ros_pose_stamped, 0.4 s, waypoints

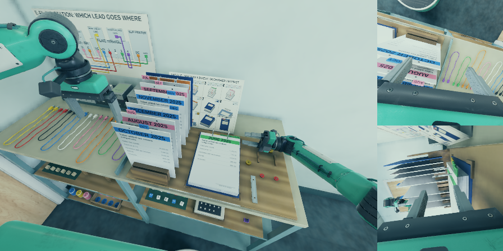R 689 -191 78, 10 99 -3, 4 -3 -100, 53. L 435 323 379, 0 0 -100, 0 100 0, 110. Base. Camera 136 13 679, 70 11 -70, 16 -99 0
right_pose: {position: {x: 0.6885, y: -0.1907, z: 0.0784}, orientation: {x: -0.717, y: 0.024, z: -0.050, w: 0.694}}
right_gripper: {position: 0.0530}
left_pose: {position: {x: 0.4348, y: 0.3232, z: 0.3792}, orientation: {x: 0.000, y: -1.000, z: 0.001, w: 0.001}}
left_gripper: {position: 0.1100}
base: {forward: 0.0000, left: 0.0000, turn_left: 0.000}

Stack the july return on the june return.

right_pose: {position: {x: 0.6878, y: -0.1976, z: 0.1125}, orientation: {x: -0.717, y: -0.017, z: -0.086, w: 0.691}}
right_gripper: {position: 0.0389}
left_pose: {position: {x: 0.4350, y: 0.3233, z: 0.3791}, orientation: {x: 0.000, y: -1.000, z: 0.000, w: 0.001}}
base: {forward: 0.0001, left: -0.0001, turn_left: 0.000}
